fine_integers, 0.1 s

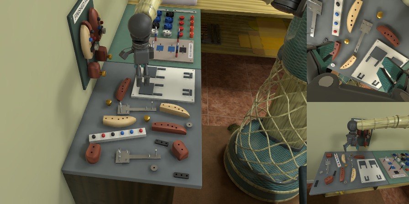R 721 -511 216, 0 2 -100, -66 -75 -1, 112. Base. Camera 1351 99 953, -53 -46 -71, -66 75 2
72071,-51100,21567,-29275,10954,20,11191,0,0,0

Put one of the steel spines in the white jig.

72125,-52994,20417,-28993,11869,75,11194,0,0,3
